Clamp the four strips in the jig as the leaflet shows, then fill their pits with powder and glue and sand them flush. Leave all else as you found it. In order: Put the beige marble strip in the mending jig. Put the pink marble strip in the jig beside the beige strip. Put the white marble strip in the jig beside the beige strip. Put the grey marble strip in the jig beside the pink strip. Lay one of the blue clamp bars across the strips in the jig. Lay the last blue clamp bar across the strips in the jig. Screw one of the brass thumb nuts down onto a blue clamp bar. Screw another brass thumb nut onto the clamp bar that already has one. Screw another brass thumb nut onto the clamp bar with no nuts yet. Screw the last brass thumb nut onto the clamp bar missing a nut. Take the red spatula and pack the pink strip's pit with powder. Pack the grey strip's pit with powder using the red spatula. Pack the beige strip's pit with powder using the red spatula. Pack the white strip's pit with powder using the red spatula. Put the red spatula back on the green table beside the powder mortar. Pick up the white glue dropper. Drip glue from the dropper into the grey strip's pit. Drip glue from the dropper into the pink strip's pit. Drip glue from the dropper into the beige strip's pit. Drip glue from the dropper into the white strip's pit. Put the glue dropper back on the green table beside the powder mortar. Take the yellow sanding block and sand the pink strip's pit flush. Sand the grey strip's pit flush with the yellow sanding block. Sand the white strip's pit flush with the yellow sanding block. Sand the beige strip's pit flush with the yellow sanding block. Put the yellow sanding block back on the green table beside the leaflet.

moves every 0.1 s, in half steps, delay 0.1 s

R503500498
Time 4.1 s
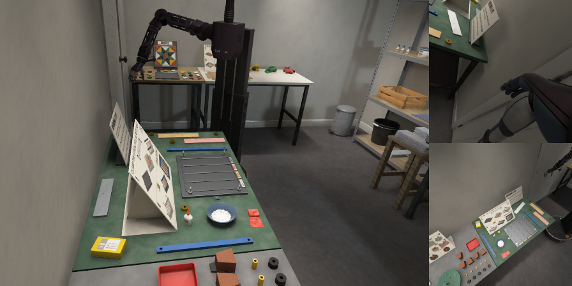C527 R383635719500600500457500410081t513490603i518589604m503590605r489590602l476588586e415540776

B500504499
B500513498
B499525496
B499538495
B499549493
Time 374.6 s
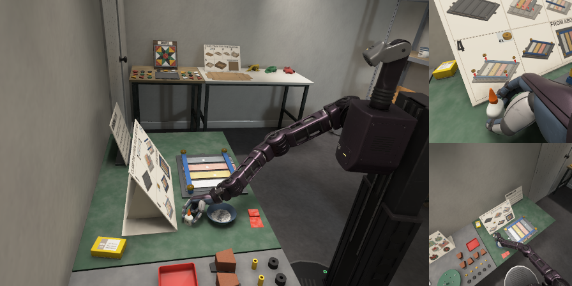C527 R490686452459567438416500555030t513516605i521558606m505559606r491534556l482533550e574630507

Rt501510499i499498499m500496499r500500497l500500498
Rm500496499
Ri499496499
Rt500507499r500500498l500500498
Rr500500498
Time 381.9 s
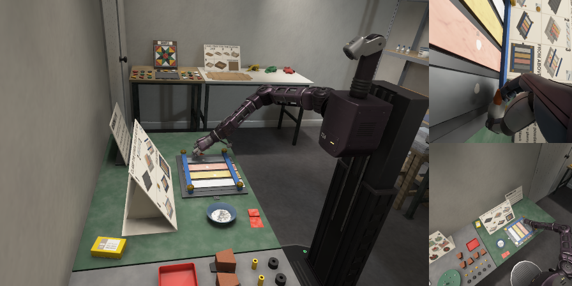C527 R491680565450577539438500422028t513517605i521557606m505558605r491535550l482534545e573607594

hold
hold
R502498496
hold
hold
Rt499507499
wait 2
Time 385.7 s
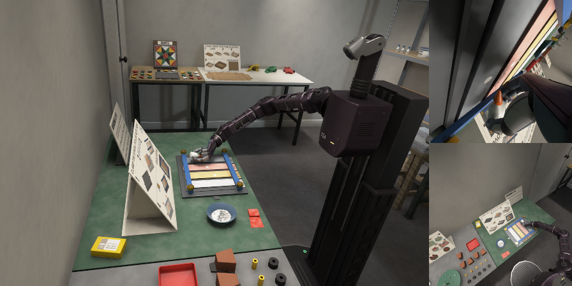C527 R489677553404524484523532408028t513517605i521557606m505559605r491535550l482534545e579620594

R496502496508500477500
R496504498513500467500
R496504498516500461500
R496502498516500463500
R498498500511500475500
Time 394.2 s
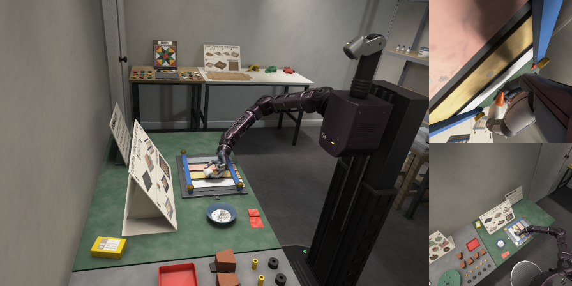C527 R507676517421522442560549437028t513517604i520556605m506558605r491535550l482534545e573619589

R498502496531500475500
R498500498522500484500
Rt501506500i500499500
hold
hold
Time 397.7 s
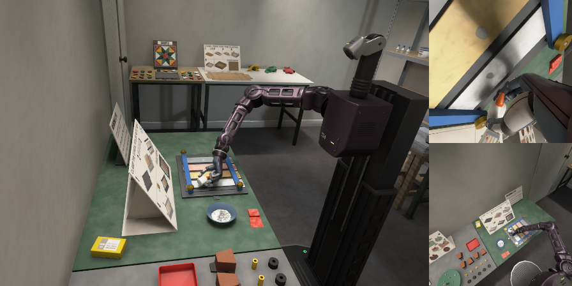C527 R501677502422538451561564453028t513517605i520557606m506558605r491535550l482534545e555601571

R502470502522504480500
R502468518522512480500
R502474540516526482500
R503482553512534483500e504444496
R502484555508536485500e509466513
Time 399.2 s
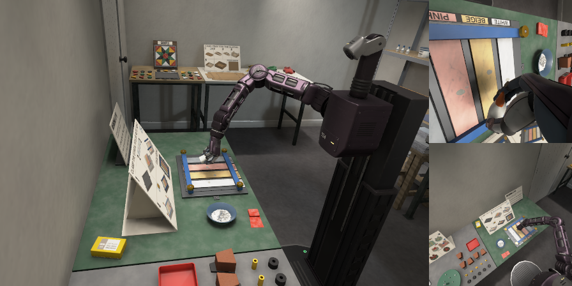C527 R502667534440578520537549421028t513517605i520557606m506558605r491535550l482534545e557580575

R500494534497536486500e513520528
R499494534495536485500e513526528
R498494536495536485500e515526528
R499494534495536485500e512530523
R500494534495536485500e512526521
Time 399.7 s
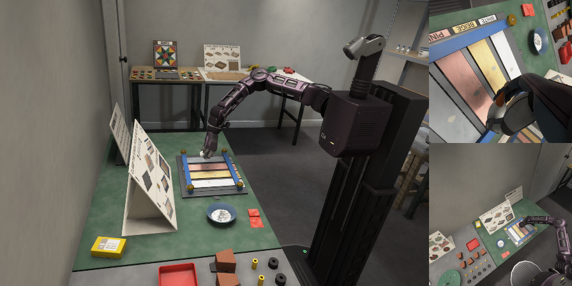C527 R502667543457584532518543412028t513517605i520557606m506558605r491535550l482534545e560584581

R499496534493536485500e512518517
R499496532493536487500e507512511
R499496532491538487500
R499496532491536489500
R499496532491536489500
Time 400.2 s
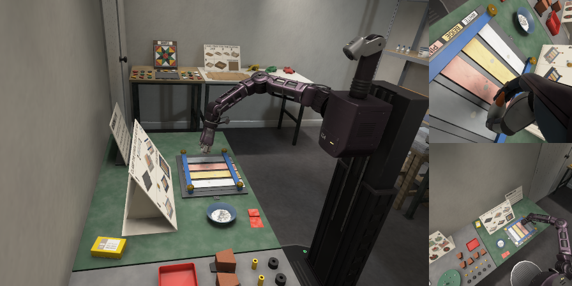C527 R502666552480591537493536407028t513517605i520557606m506558605r491535550l482534545e562589585

R499496530491536489500
R499496530489538489500
R499496530489536491500
R501498532487536491500
R501498532487536491500
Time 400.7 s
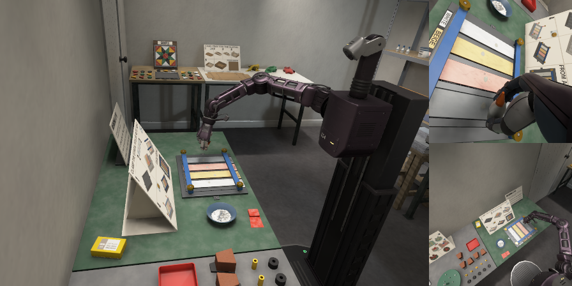C527 R502666561502595530464529411028t513517605i520557606m506558605r491535550l482534545e565591588

R501498532487536493500
R499496530487536493500
R501496530486538495500
R501498530486538495500
R501498530486536495500
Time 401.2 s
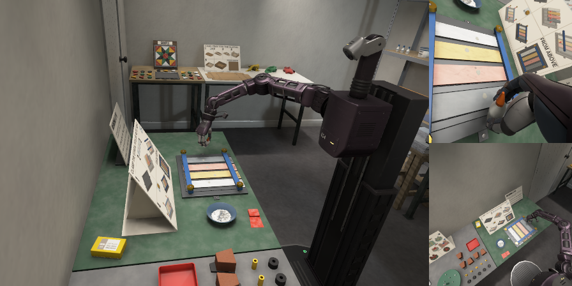C527 R502665568515598516441522423028t513517605i520557606m506558605r491535550l482534545e567592590

R501498528484536496500
R501498528484536498500
R503498530484536498500
R503498528486536499500t499507498m499496499
R503498526486536501500
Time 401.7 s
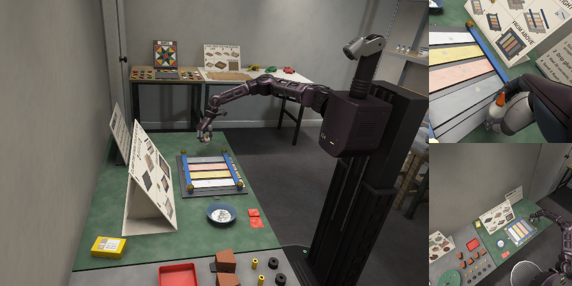C527 R502665576520598495418514445028t513517605i520557606m505558605r491535550l482534545e572594595

R503498526484536500500
R503498528484536500500
R503498528484538502500
R503498526485536505500
R503500526485536505500
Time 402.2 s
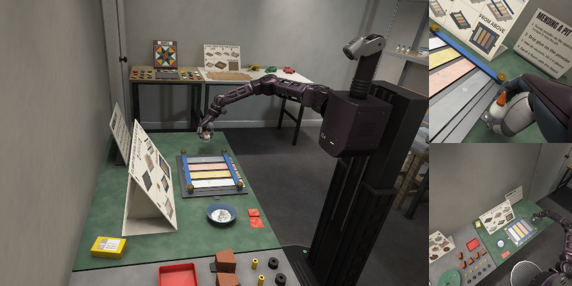C527 R502665583514596475404507473028t512518604i520557606m505559605r491535550l482534545e578595600

R504500521489528505500
R503498508494516503500
hold
hold
hold
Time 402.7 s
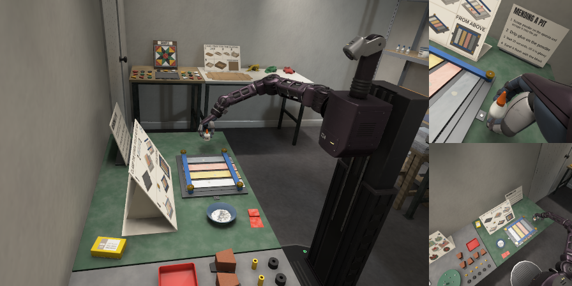C527 R502665586508595469401504486028t512518604i520557606m505559605r491535550l482534545e581595602

R503498508496514502500
R504500519489528505500
R506500525485536507500
R506500525485536507500
R506498523487536507500
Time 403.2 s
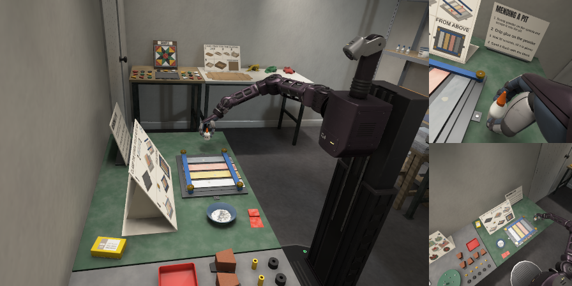C527 R502666590497591460400500508028t512518604i520557606m505559605r491535550l482534545e586596605

R504498521489532507500
R505498515491524505500
R503498508494518503500
R502498504496510502500
hold
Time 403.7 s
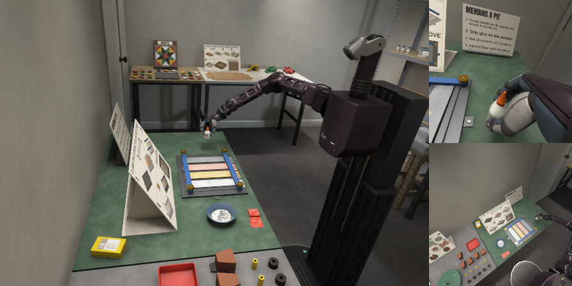C527 R502665594485588455404498527028t512518604i520557606m505559605r491535550l482534545e588593607

hold
hold
R502498496
B501504500
B503511500
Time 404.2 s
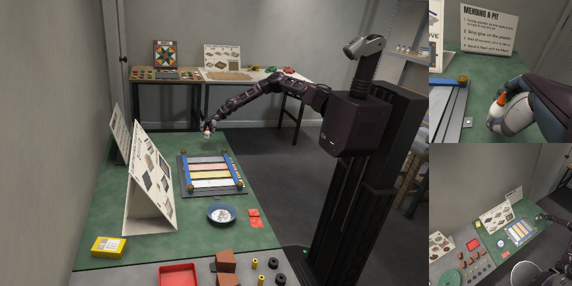C527 R502666594485588455404498528028t512518604i520557606m505559605r491535550l482534545e588593606

B505519500
B506526500
B508534500
B510541500
B512547500
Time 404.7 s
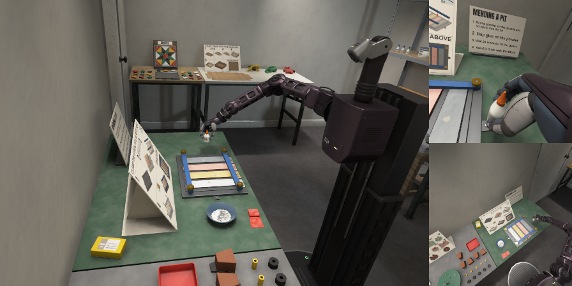C527 R502666579485588455404498528028t512518604i520557606m505559605r491535550l482534545e587593591

B513552500
B514558500
B514562500
B515565500
B517568500
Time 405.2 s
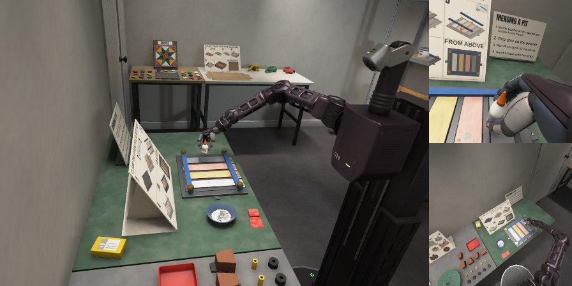C527 R500666550485588455404498528028t512518604i520557606m505559605r491535550l482534545e586593566

B517570501
B517571501
B517572500
Rt500506499i499497499 B518572500
B517569500
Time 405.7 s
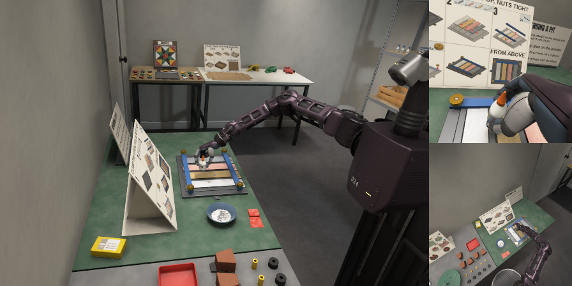C527 R499666512485588455404498528028t512518604i520557606m505559605r491535550l482534545e585593528

B517567500
B515564500
B514560500
B513555500
B513549500
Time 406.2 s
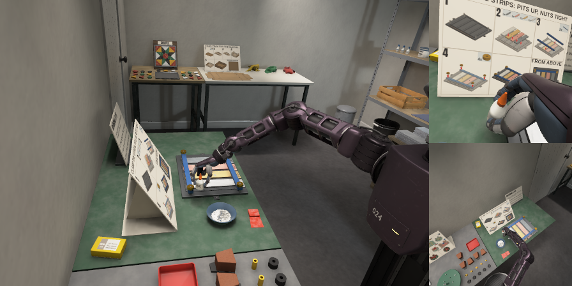C527 R497665474485588455404498528028t512517604i520556605m505559605r491535550l482534545e583593487

B511543500
B509536500
B507529500
B505522500
R502498500 B503514500
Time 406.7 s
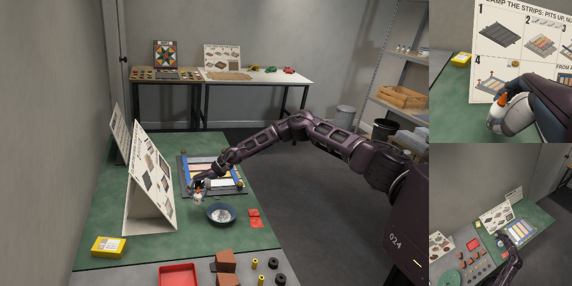C527 R497665456485588455404498528028t512517604i520556605m505559605r491535550l482534545e582593468

B501506500
hold
hold
R491514493504502498500
R479530486508504499500
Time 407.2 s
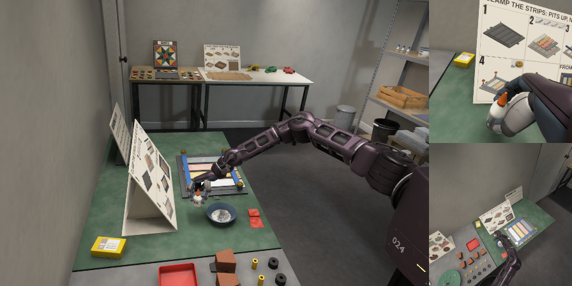C527 R496666455485588455404498528028t512517604i520556605m505559605r491535550l482534545e583593467

R472544483510506497500
R473550487510506497500
R481550492
R488548495504502500500e476534477
R494542495502502500500e484534482
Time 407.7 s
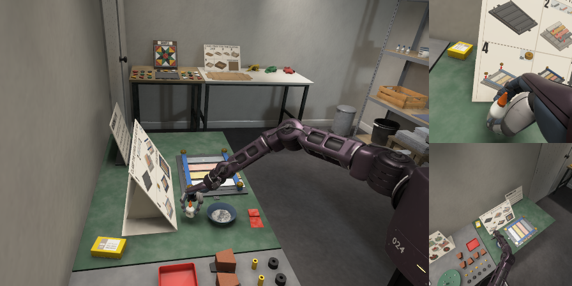C527 R490679452485591461405498531028t512517604i520556605m505559605r491535550l482534545e572600459

R496536496
R500528498
R502518500
R502506498
Rt499506500i500499500m501495499
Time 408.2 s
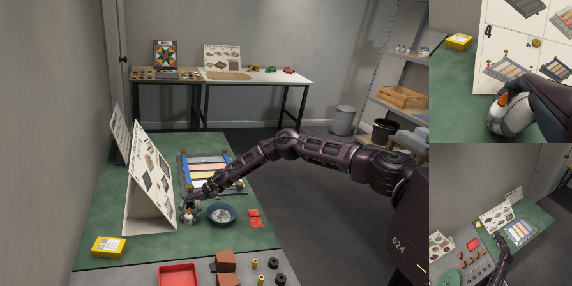C527 R489685452485591462405497532028t513517604i520556605m505558605r491535550l482534545e570605457

hold
R502502498
hold
hold
R502500496t499503499i500499500m500498499
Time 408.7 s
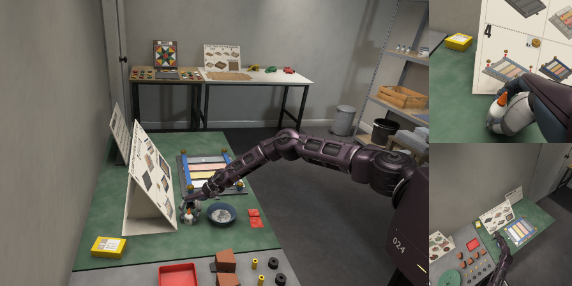C527 R489685452485591462405497532028t513517605i520557605m506558605r491535550l482534545e570606457

Rt500500499i500499500m500499500
R502498496t500498500i500502500m500502500
Rt500496500i500505500m500504500
R500496498t500490500i500513500m500511500r500500501l500500501
Ri500513500m500512500r500500502l500500502
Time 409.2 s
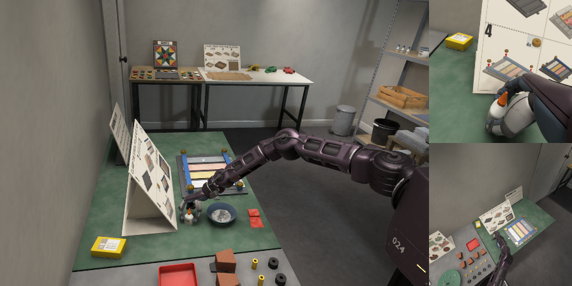C527 R489686452485591462405498532034t513514604i520560606m506561605r491535550l482534545e570605457

Rt500494500r500500503l500500503
Rm500503500
Rr500500502
Rr500500502l500500501
Rt500501500
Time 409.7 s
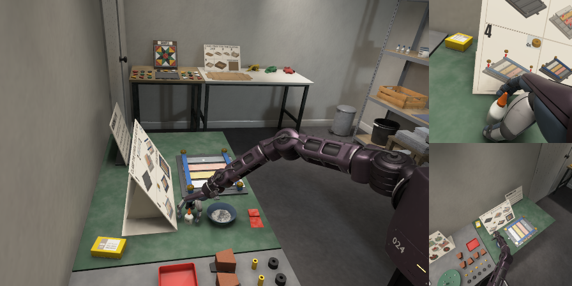C527 R489685452485591462405498532053t512506604i520571605m506571605r492535554l482534548e570605457

R502496496
Rr500499501l500499501
hold
hold
R505484513
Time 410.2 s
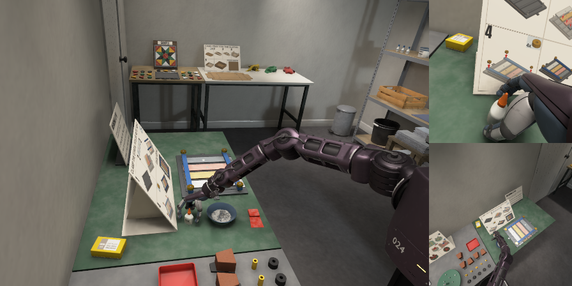C527 R489685452485591462405498532052t512507604i520571605m506571605r492534555l482533549e570605457

R509466529l501500501
R516444538498502504500
R517430528493504507500
R510428485486508517500
R501434436479512524500
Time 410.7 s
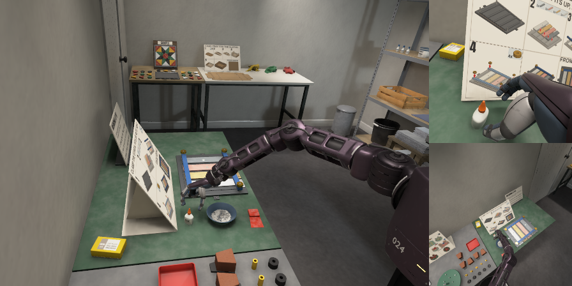C527 R492674458481589460406495534052t512507604i520571605m506571605r492534556l482533550e576599462

R496438407477518524500e524478517
R498436401480524518500e519482512
R504442408483530508500e511488507
R509454414486534499500e500494500
R511470429493534489500e487494493
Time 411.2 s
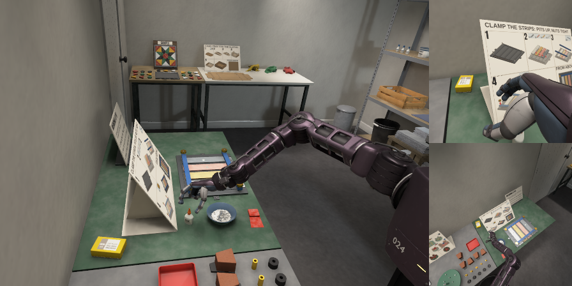C527 R491658436459578452417489554052t512507604i520571605m506571605r492534556l482533550e582593466

R514482441500532480500e476496483
R516494457507530475500e468494481
R516500465511526473500
R515502473515524473500
R514500479519524474500
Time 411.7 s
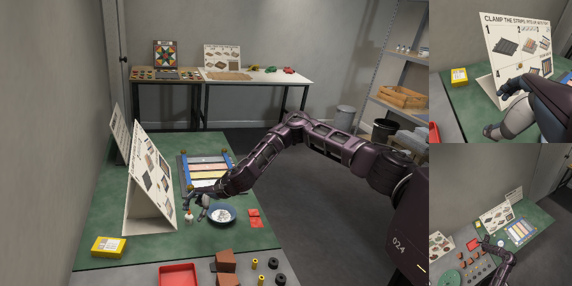C527 R495656424464588468435501576052t512507604i520571605m506571605r492534556l482533550e573591461

R514498485519522474500
R511498489519520476500
R509498493516514482500
R507496495511510487500
hold
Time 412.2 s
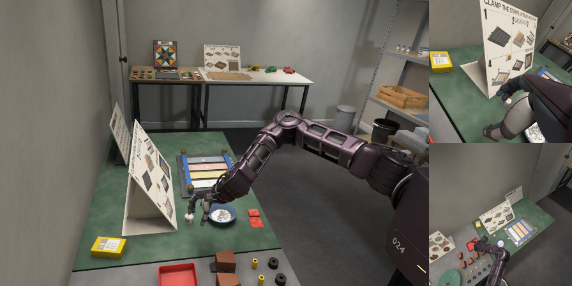C527 R498656422477596485446500584052t512507604i520571605m506571605r492534556l482533550e565588454

R502498498502502498500
hold
hold
hold
hold
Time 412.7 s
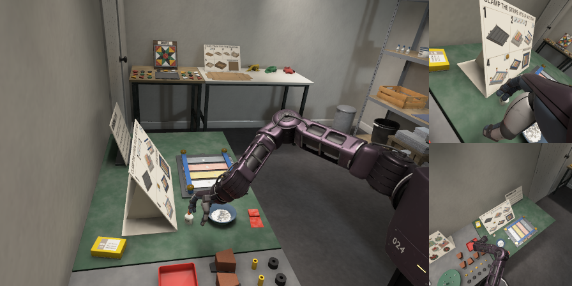C527 R498656422478597487448500585052t512507604i520571605m506571605r492534556l482533550e564587453

R500500498
hold
R500500498
hold
hold
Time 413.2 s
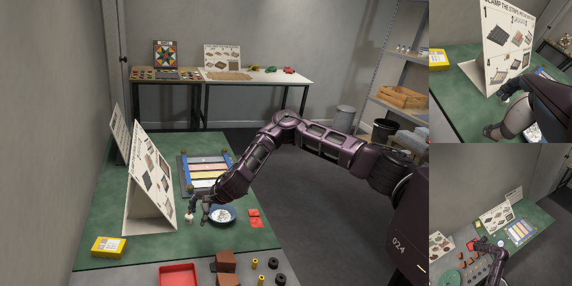C527 R498656422478597487448500585052t512507604i520571605m506571605r492534556l482533550e564588453

hold
Rt500498500i499503500m499501500r500500501
Rt500493501i499509501m499506501r500498510l500499503
Rt500487500i498513500m499512501r499506531l500500521
Rt500485499i498511499m499515500r496533545l497519538
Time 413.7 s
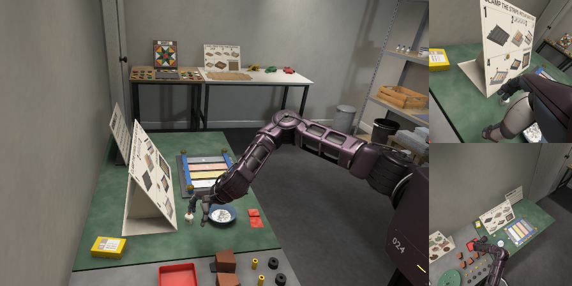C527 R498656422478597487448500585066t512500605i519581606m505577606r492531568l483531556e564588453

Ri499509498m499512499r498555535l494549533
Rm499507499r499550515l494553514
Ri500503499r501523502l496534499
Rr501510498l499514495
Rl500505497 B501501500
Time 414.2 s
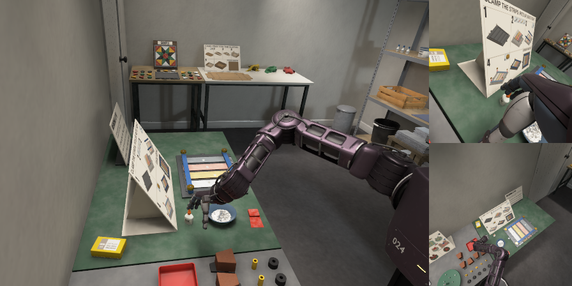C527 R498656422478597487448500585081t512490603i518589604m504589605r490586604l476584588e564588453

B507503500
B518506500
B531510500
B543514500
B552517499
